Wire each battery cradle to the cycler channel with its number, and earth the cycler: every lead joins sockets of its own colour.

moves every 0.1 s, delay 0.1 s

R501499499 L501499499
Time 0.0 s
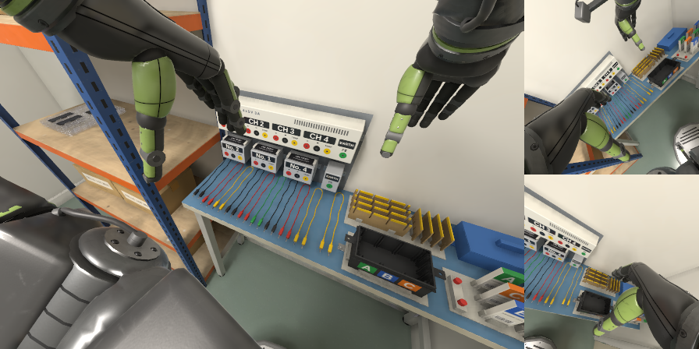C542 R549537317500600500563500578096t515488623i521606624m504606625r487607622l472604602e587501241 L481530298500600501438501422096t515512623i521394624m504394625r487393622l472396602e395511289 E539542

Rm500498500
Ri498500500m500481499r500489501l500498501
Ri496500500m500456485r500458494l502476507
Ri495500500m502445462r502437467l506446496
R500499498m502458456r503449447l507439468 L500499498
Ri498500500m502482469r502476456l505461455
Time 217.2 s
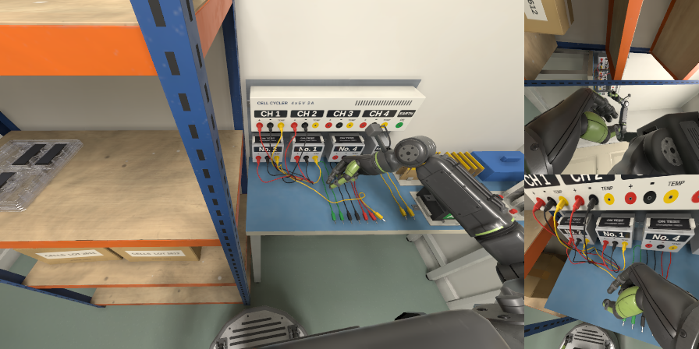C548 R553616347436572472502538593004t515533624i516561626m506544574r490540566l479539559e618590271 L445640236575434504492485401010t515466625i521441626m504441626r487440622l472438609e435609176 E491549

B508443476
B508444476
B508448477
B507455480
B506464484
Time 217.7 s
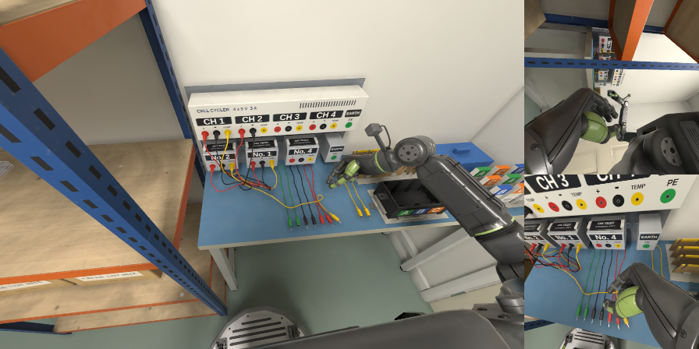C549 R551617347435571472502538593004t515533624i516561626m506544574r490540566l479539559e615590270 L444640235575434504492485401010t515466625i521441626m504441626r487440622l472438609e432609175 E491549

B504475489
B502488494
hold
hold
hold
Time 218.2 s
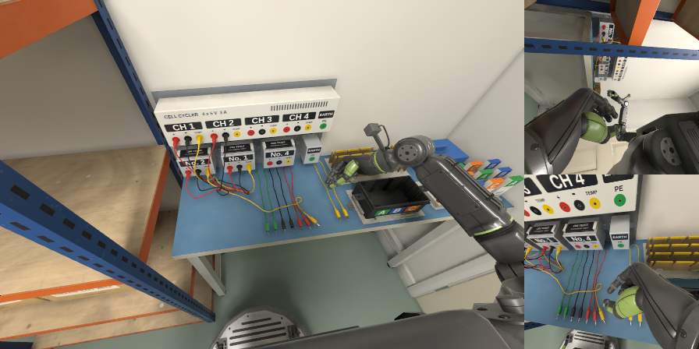C549 R550617347435571472502538593004t515533624i516561626m506544574r490540566l479539559e614590270 L443640235575434504492485401010t515466625i521441626m504441626r487440622l472438609e431609175 E491549

hold
hold
hold
hold
hold
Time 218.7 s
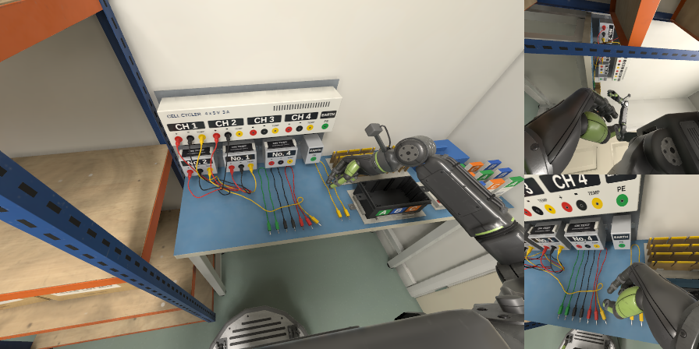C549 R551616347435571472502538593004t515533624i516561626m506544574r490540566l479539559e615590270 L444640235575434504492485401010t515466625i521441626m504441626r487440622l472438609e432609175 E491549

R495501498501495500500
R492504495503488500500
R488509493506477501500
R485512492509468502500
R483514492510462504500
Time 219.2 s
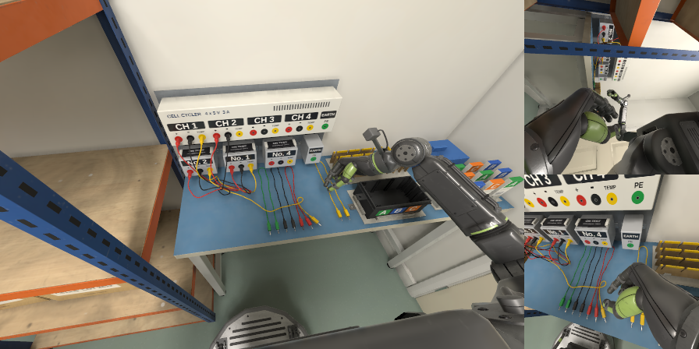C548 R549619345441572464485533593004t515533624i516561626m506544574r490540566l479539559e614591272 L444640236575434504492485401010t515466625i521441626m504441626r487440622l472438609e433609175 E491549

R484515492510460505500
R485517493509459507500
R487518493508459508500
R488520494506458508500
R490521496504458506500
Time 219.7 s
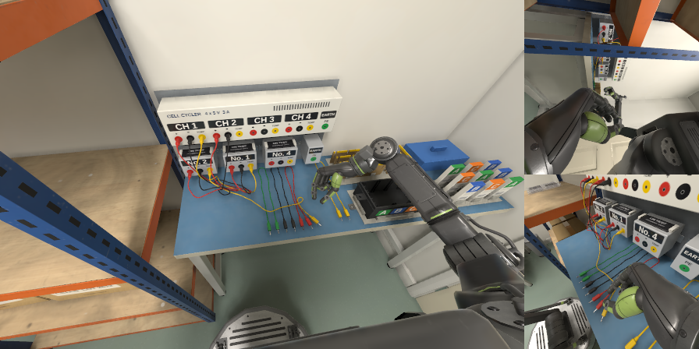C549 R542628339467575443423514562004t515533624i516561626m506544574r490540566l479539559e602598283 L444640235575434504492485401010t515466625i521441626m504441626r487440622l472438609e433609175 E491549

R491522498502460503500
R492522498500463501500
R495519498500474500500e474490525
R498516499501487500500e488493513
R501509500501495500500
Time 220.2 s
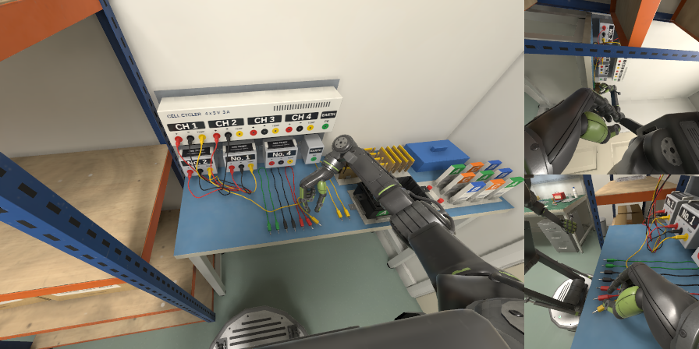C549 R539639337504576435400507501004t515533624i516561626m506544574r490540566l479539559e583596300 L444640235575434504492485401010t515466625i521441626m504441626r487440622l472438609e433609175 E491549

hold
hold
hold
hold
R500500499
hold
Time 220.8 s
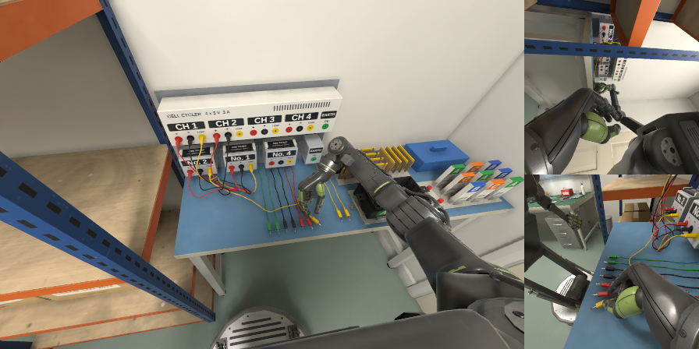C549 R539642337507577436400507496004t515533624i516561626m506544574r490540566l479539559e582596302 L444640235575434504492485401010t515466625i521441626m504441626r487440622l472438609e433609175 E491549

hold
hold
R500499499500494500500
R500500498500487500500e490493510
R500500498500484500500
R500500498500484500500e489488513
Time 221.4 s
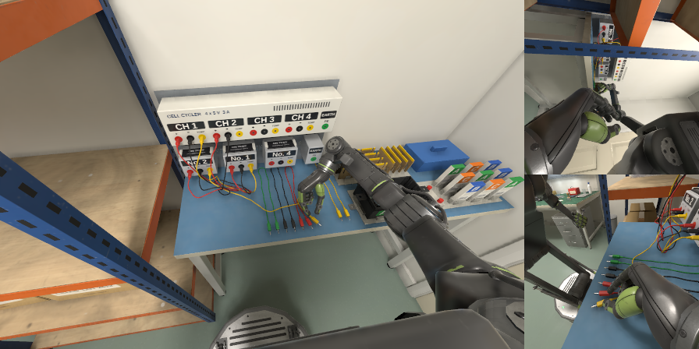C549 R540642337513577437401507488004t515533624i516561626m506544574r490540566l479539559e580595304 L444640235575434504492485401010t515466625i521441626m504441626r487440622l472438609e433609175 E491549

R500500498500484499500
R500500498500484500500e489489512
R500501497499484500500
R500500498500485500500e490490510
R500500498500485500500
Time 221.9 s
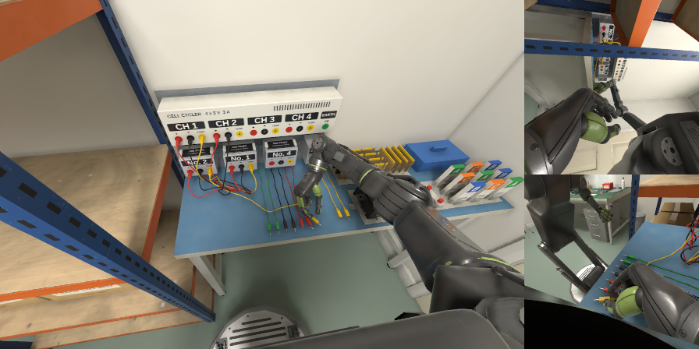C549 R541643336531576443409507459004t515533624i516561626m506544574r490540566l479539559e574589310 L444640235575434504492485401010t515466625i521441626m504441626r487440622l472438609e433609175 E491549

R501500498500484500500e490490508
R500501497500484500500
R500501497500486500500e493491506
R500505497500491500500
R501509499
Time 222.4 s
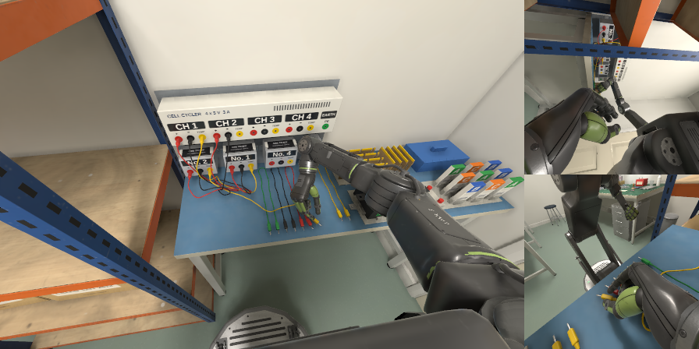C549 R541643335545577454423507437004t515533624i516561626m506544574r490540566l479539559e569585313 L444640235575434504492485401010t515466625i521441626m504441626r487440622l472438609e433609175 E491549

R501510500
R500508500
hold
R501504500
hold
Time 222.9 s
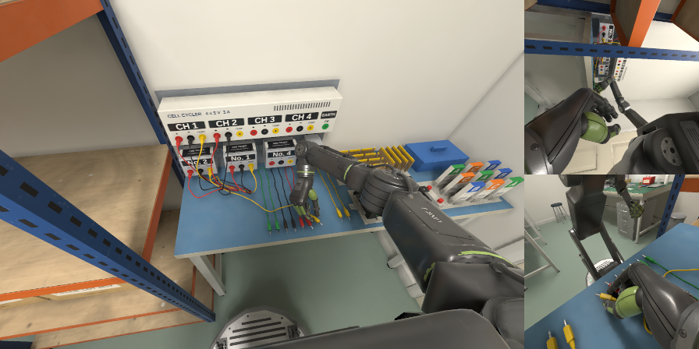C549 R542647335547576456426507433003t515533624i516558625m506544574r490540566l479539559e566586314 L444640236575434504492485401010t515466625i521441626m504441626r487440622l472438609e433609175 E491549

Ri499503500
hold
Ri499503500
Ri498504501
R500499499t500505500i500499501
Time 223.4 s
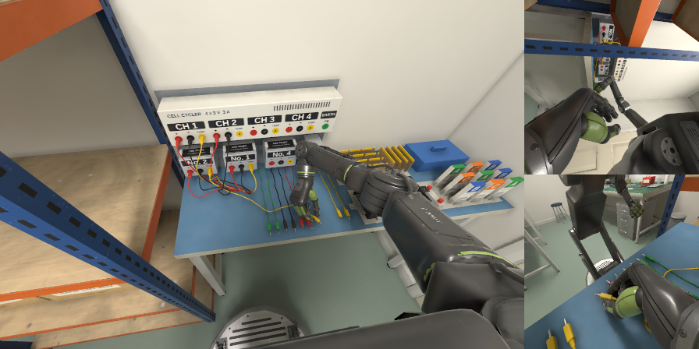C549 R542647335547576456426507433003t515533624i516558625m506544574r490540566l479539559e566586314 L444640235575434504492485401010t515466625i521441626m504441626r487440622l472438609e433609175 E491549

Ri500498501
Rt500506500i500496500
Rt501504499i501496499
R500500500t501512496i502489496m500499498r500500498l500500498
Rt502518493i503483493m500500497r500500497
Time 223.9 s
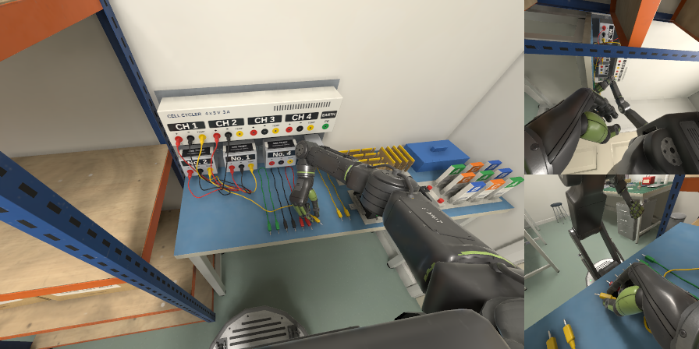C549 R542647335547577456426507433001t515535625i516558626m506544574r490540566l479539559e567586314 L444640235575434504492485401010t515466625i521441626m504441626r487440622l472438609e433609175 E491549

Rt501512496i502489496m500500497l501500497
Rt500509497i501492497m500500497r500500497
Rm500500497r500500497l501501498
Rt501509497m500500497l501500498
Rm500500497r500500497l500500498
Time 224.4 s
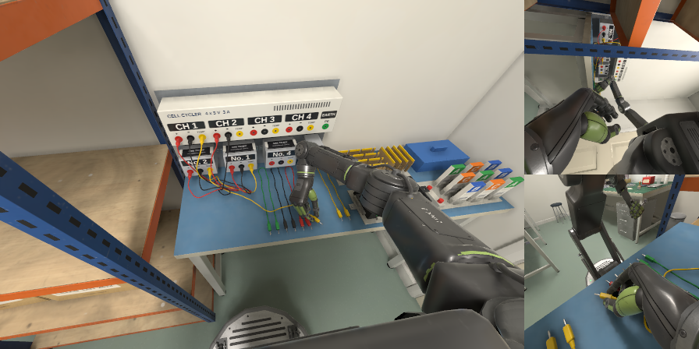C549 R541647335547576456426507433000t515536625i516557625m506544570r490540562l479539556e566586314 L444640235575434504492485401010t515466625i521441626m504441626r487440622l472438609e433609175 E491549

R500495499
R498486497m500500497r500501497l500500498e510491502
R497479497500508500500e519486502
R495477499500523501500m500500497r500501498l500501498e530488497
R494478501499536502500t502511496i502490496r499501498e540494489
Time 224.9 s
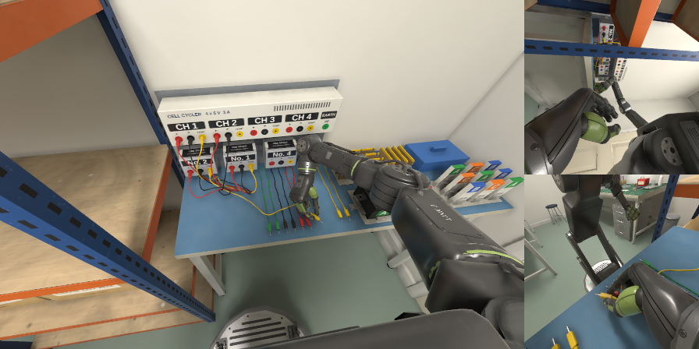C549 R540642334543577452421507439000t515536624i516557625m507544565r491541558l479540553e571583314 L444640235575434504492485401010t515466625i521441626m504441626r487440622l472438609e433609175 E491549

R492477502499542503500t501513495i502488495m500501498e547497482
R489477503499544504500t502515495i503486495r499501499l500501499
R487476504499545506500t502516494i503484494r500502499
R485476504500544505500t503518494i503482493
R482475505500544501500t502519493i502481492
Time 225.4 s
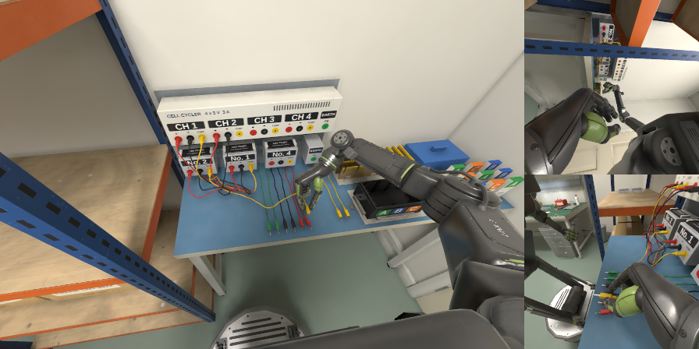C549 R532629335492577436401500512000t515537624i517557625m507545563r490543556l478542551e594581304 L444640235575434504492485401010t515466625i521441626m504441626r487440622l472438609e433609175 E491549

R480476506499543496500t503519493
R479478507495541492500
R479479508492538490500
R479481508490536490500
R479482508488535491500
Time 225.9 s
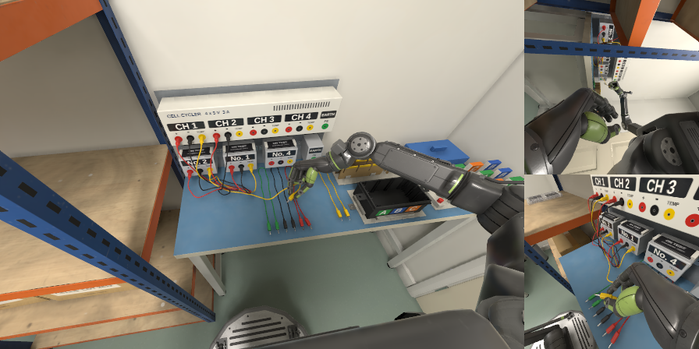C549 R521617339459576450435514575000t515537624i516557625m507545563r490543556l478542551e610574293 L444640236575434504492485401010t515466625i521441626m504441626r487440622l472438609e433609175 E491549

R479482509486535493500
R479482510484535494500
R479483511481536496500e485489519
R478484512479538498500
R478484513478539500500
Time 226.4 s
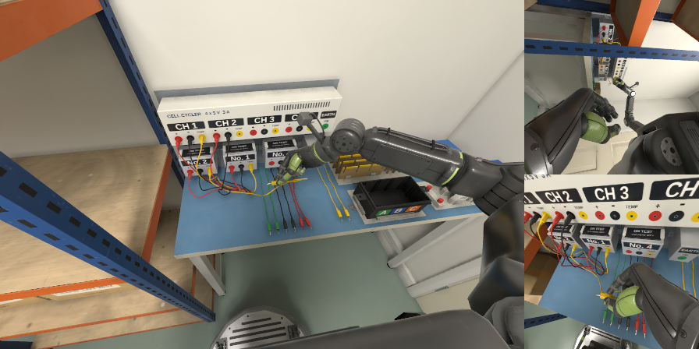C549 R509608344438568461493544589000t515537624i516557625m507545563r490543556l478542551e607567299 L444640235575434504492485401010t515466625i521441626m504441626r487440622l472438609e433609175 E491549

R478486512477538503500
R480487512477538507500
R481488512478538511500
R481488512481537513500t503516495i503484494e488502508
R481490511483537515500t503514495i502486494e490504506
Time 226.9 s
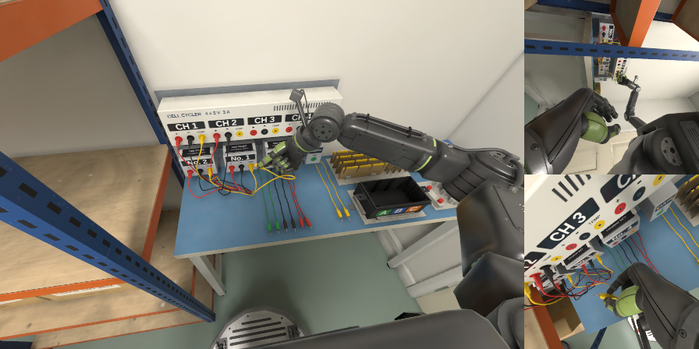C549 R497600352413548489536578551000t515537624i516557625m507545563r490543556l478542551e598567307 L444640235575434504492485401010t515466625i521441626m504441626r487440622l472438609e433609175 E491549

R485492509487532514500t501508497i501491497e494506503
R490496506492522511500e496507501
R494497505495515508500
R493497503496513507500e493514500
R491497502497513507500e484541495
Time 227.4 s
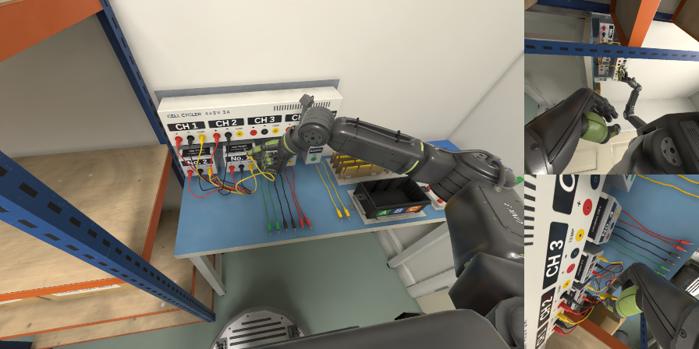C549 R491597357407530523534592519000t514536624i516558625m507545563r490543556l478542551e594569309 L444640235575434504492485401010t515466625i521441626m504441626r487440622l472438609e433609175 E491549

R491497504497513507500e470568487
R490496510497516509500t502510498i502490497e448581480
R488496515498521510500t502512497i502488496e430576475
R488498519498519509500t502514496i502486495e431553478
R490500521499511505500t502516494i503484494e450526489
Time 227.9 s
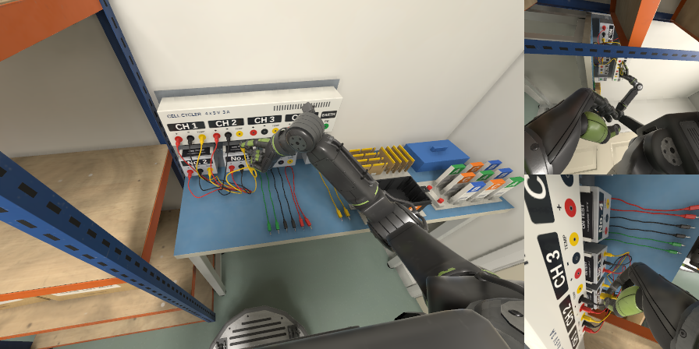C549 R486595362413519545524597506000t515537624i516558625m507545563r490543556l478542551e573601302 L444640235575434504492485401010t515466625i521441626m504441626r487440622l472438609e433609175 E491549

R494500517t502518493i503482493e472507498
R498499509t502516494i503483494
Rt502514495i502485494
Rt502508498i502490497
hold
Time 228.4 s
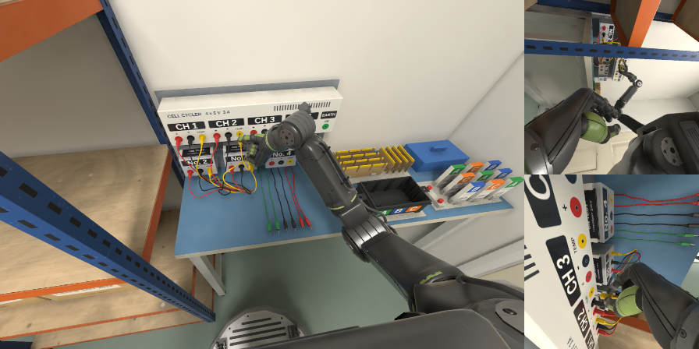C549 R484595369417516553520598503000t514537624i516558626m507545563r490543556l478542551e559608299 L444640235575434504492485401010t515466625i521441626m504441626r487440622l472438609e433609175 E491549

R500499500499500500500
R501499500496501499500t501510497
R501499501494502499500
R501499501493502499500
R501499500494501499500
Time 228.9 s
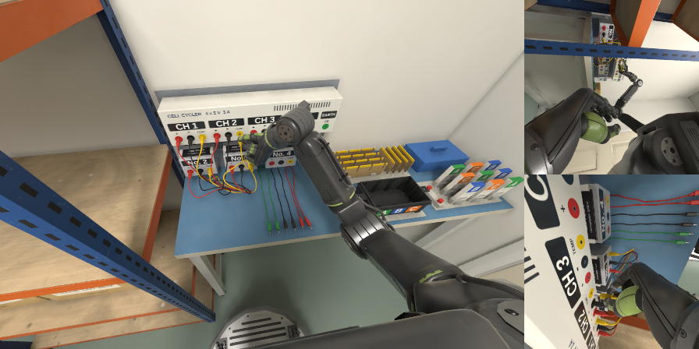C549 R484595369418520554521598497000t514537624i516558626m507545563r490543556l478542551e558606300 L444640235575434504492485401010t515466625i521441626m504441626r487440622l472438609e433609175 E491549

hold
hold
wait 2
R501499501
hold
hold
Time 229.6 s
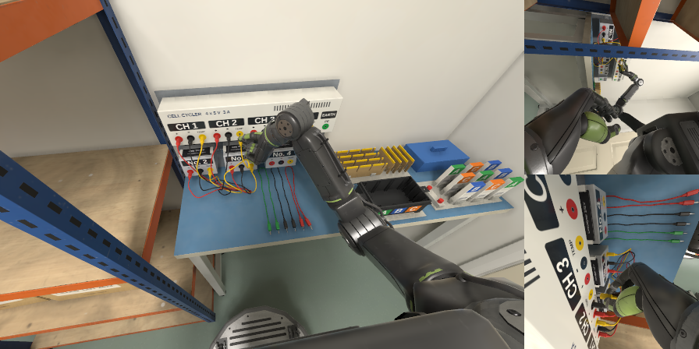C549 R484595369419523553522597493000t514537624i516558626m507545563r490543556l478542551e557605302 L444640235575434504492485401010t515466625i521441626m504441626r487440622l472438609e433609175 E491549

hold
R501500502
R501500504
R501499505
R500499505
R500499505
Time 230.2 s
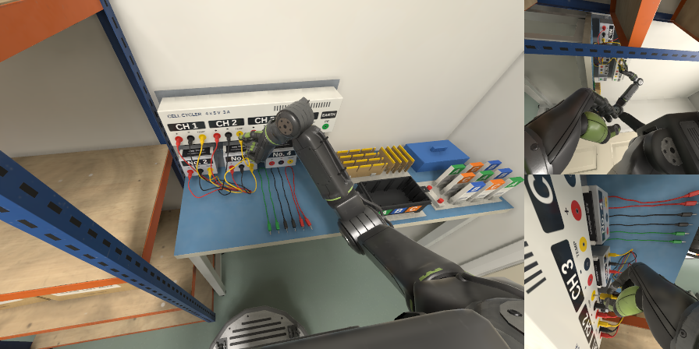C549 R484595371419523553522597493000t514537624i516558626m507545563r490543556l478542551e557605302 L444640235575434504492485401010t515466625i521441626m504441626r487440622l472438609e433609175 E491549

R500499505
hold
Rt502511497i501488496
R500500502t503513496i502486495
Rt503515495i502484494
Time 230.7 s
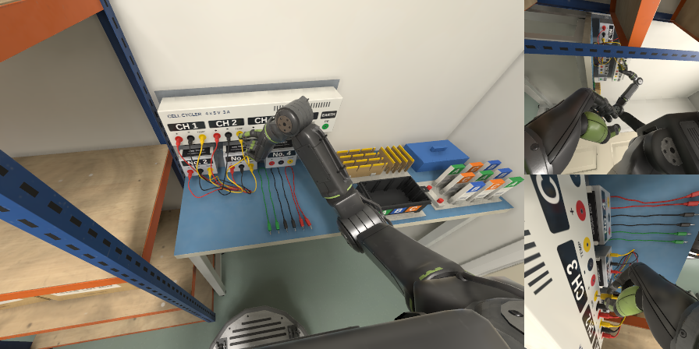C549 R484595372418523553522597493000t513537624i516558626m507545563r490543556l478542551e556604303 L444640236575434504492485401010t515466625i521441626m504441626r487440622l472438609e433609175 E491549

Rt504517494i503482493
Rt504518493i503481492
Rt505523490i505476489
R500499503496501500500t505527488i505472487
R499498505493502499500
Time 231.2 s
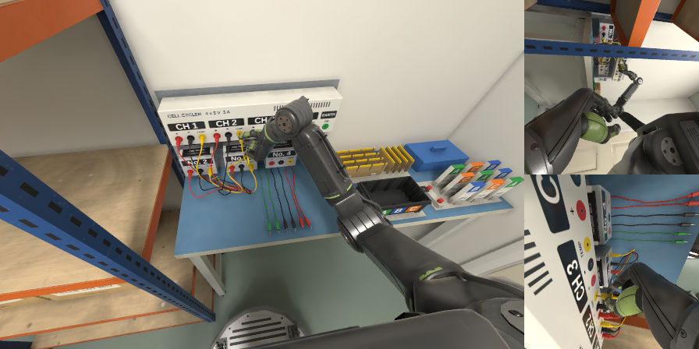C549 R484595372418523553522597493000t513538624i516558626m507545563r490543556l478542551e556604303 L444640236575434504492485401010t515466625i521441626m504441626r487440622l472438609e433609175 E491549

R497496507491502499500t506527488i506472486
R497496509491503499500i505471486
R497496511491503499500
R496498511490502499500
R496497512491502499500
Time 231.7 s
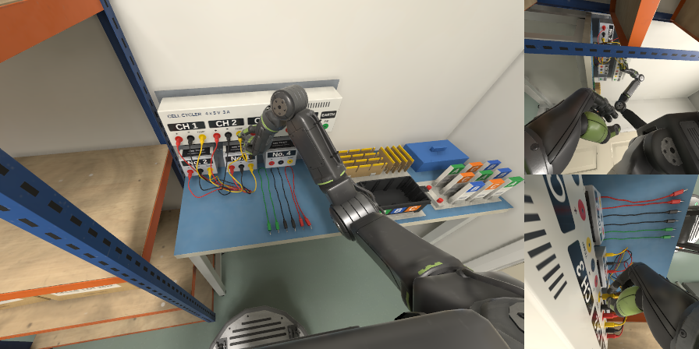C548 R483594375421534551524594475000t509540623i516558626m507545563r490543556l478542551e551599308 L444640236575434504492485401010t515466625i521441626m504441626r487440622l472438609e433609175 E491549

R495497511493502499500e485489507
R497498510e488494504
R498498510e495496502
R500497510
hold
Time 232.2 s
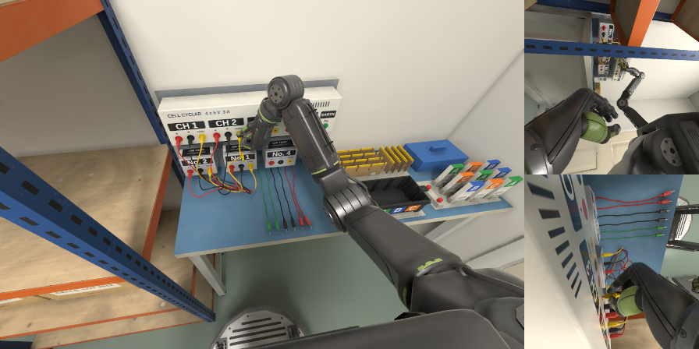C548 R483594377422540549525591466000t505543621i516559626m507545563r490543556l478542551e546594311 L444640236575434504492485401010t515466625i521441626m504441626r487440622l472438609e433609176 E491549

R499497509
R497497508
R496498508
R495498507
R495498507
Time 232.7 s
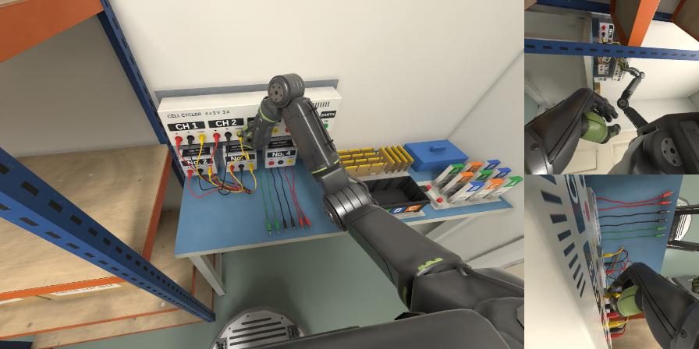C548 R483594377422540549525591466000t505544621i516560626m507545563r490543556l478542551e546594311 L444640236575434504492485401010t515466625i521441626m504441626r487440622l472438609e433609176 E491549

hold
hold
Rt512520492i506470486
R498499504t506510497i502485495
R500499500t500499500i501500500
R500499499501501501500t500498500i500502500
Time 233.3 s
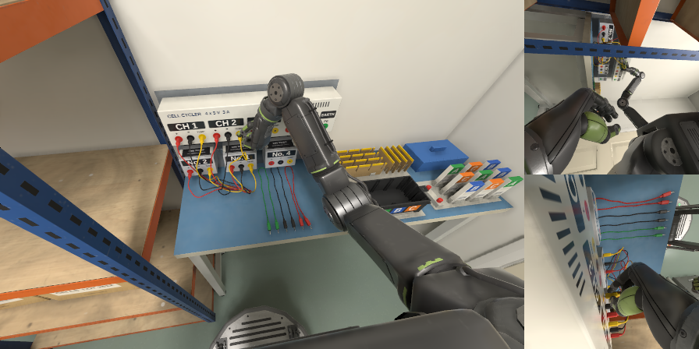C548 R483594377422540549525591466000t505544621i515560626m507545563r490543556l478542551e546594311 L444640236575434504492485401010t515466625i521441626m504441626r487440622l472438609e433609176 E491549

R499499499t501497500i500503500e497504497
R500499498e496503498
R503498496t500498500e498503498
R509495491e501505496
R514492487500498499500e505505497
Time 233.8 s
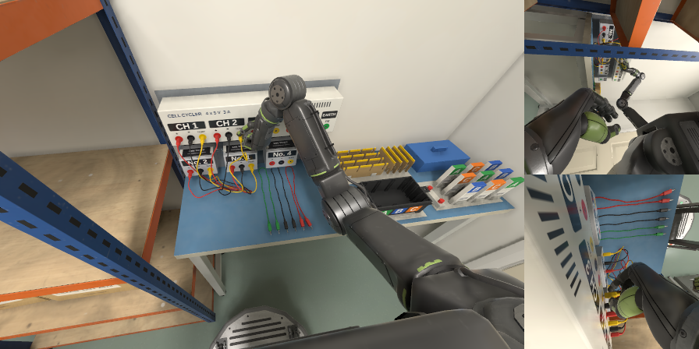C549 R484593375422539550524591467000t505541621i515565627m507545563r490543556l478542551e546596309 L444640235575434504492485401010t515466625i521441626m504441626r487440622l472438609e433609175 E491549

R515492485502487494500i500499499e519494506
R512493485503474489500t503498501i500498499m500500502r500499502l500499501e532478515
R508495488504464486500t506496502i500498499m500498506r500496504l501498503e533465520
R504498490506459485500t508495503i500498500m500499504r500499505l501498505e528459520
R500499490507458484500t506496502i500498500m500499507r500499503e521456518
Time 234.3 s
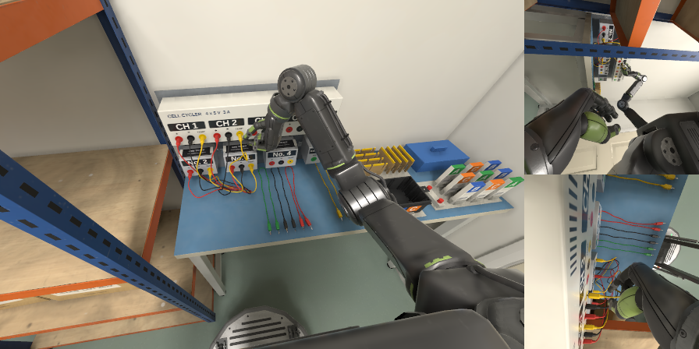C549 R489590368417546531541589479000t506539622i516563626m507545564r490543557l478541552e557589313 L444640235575434504492485401010t515466625i521441626m504441626r487440622l472438609e433609175 E491549

R496499490509459483500t504497501i500498500r500501504e514453516
R493500490512460481500m500500505r500500503l500500502e506452514
R491501490515463479500r500501503e500452511
R491501490518466477500t501499501m499500502r500500502l500500502e491462508
R490502490521468475500r500500502e484475505
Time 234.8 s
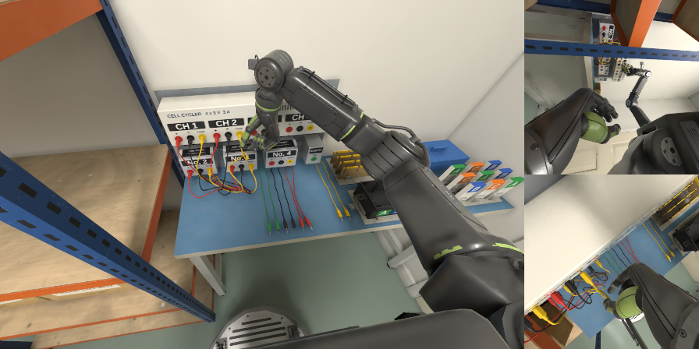C549 R487592360437575480564565541003t514534624i516561626m507544573r490541563l478539557e563564321 L444640235575434504492485401010t515466625i521441626m504441626r487440622l472438609e433609175 E491549

R488503490525471474500t501500500l500500502e482483503
R488503491528474476500r500499501e484485502
R487506492526471478500e489488501
R487509494522468481500r500499501e491490501
R489510499516469484500
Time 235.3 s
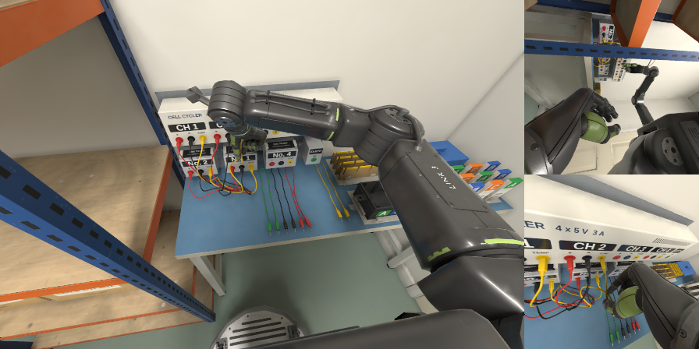C549 R483595356481598496549513586003t515534624i516561626m506543574r490541565l478539559e555555323 L444641235575434504492485401010t515466625i521441626m504441626r487440622l472438609e433609175 E491549

R492512504511474487500t500504500i500496500
R495515508506484493500t500506498i501491497r500500499l501500499
R498518509t501514495i502484494m500500497r500500497l501500497
R500516511t502519493i504479492
R499511511t502516494i503483493m501500497r500500497
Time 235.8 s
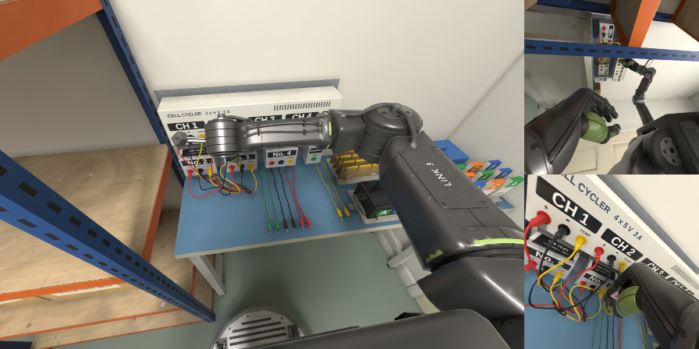C549 R479602359502599516507484599000t515539623i516555624m506543573r490540565l479539558e554554323 L444640235575434504492485401010t515466625i521441626m504441626r487440622l472438609e433609175 E491549

R499507511m501500497r500500497l501500498
R500505512m500500497r500500497l501501498
R501504514m500500497r500500497l500501498
R501504515m499501498r500500497l500500498
R501505515i503484493l500500498
